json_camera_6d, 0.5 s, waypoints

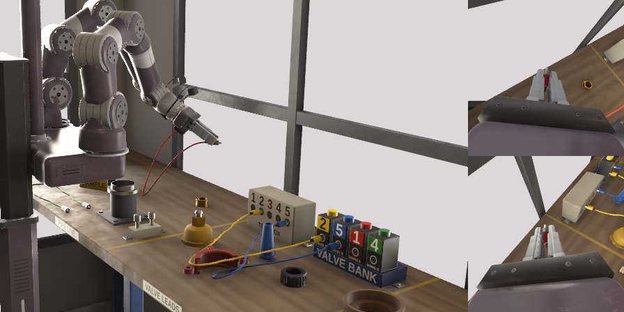R -66 -52 2020, 79 61 0, -17 22 -96, 13. L -140 -103 2268, 72 68 10, -7 23 -97, 13. Base. Camera 631, 3 -97 -23
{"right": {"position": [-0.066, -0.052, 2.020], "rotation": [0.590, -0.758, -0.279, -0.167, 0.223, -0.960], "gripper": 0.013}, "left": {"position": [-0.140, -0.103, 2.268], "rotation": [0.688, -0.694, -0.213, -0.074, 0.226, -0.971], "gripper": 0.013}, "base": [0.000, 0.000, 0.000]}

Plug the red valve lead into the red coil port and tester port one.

{"right": {"position": [-0.081, -0.098, 2.049], "rotation": [0.600, -0.783, -0.166, 0.038, 0.235, -0.971], "gripper": 0.000}, "left": {"position": [-0.232, -0.163, 2.351], "rotation": [0.653, -0.755, 0.059, 0.349, 0.230, -0.908], "gripper": 0.000}, "base": [0.000, 0.000, 0.000]}
